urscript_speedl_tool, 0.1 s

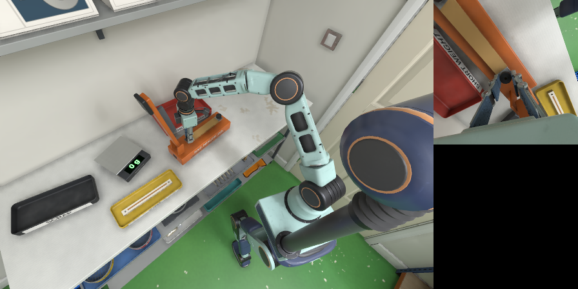R -86 767 568, 0 100 0, 40 0 -92, 28. Base. Camera 873, 5 82 57, 100 -6 0

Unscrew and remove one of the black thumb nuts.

speedl(in_tool([0.000, 0.000, 0.000, 0.00, 0.00, -1.88]), a=5)
rq_move(219)
set_base([0.000, 0.000, 0.00])
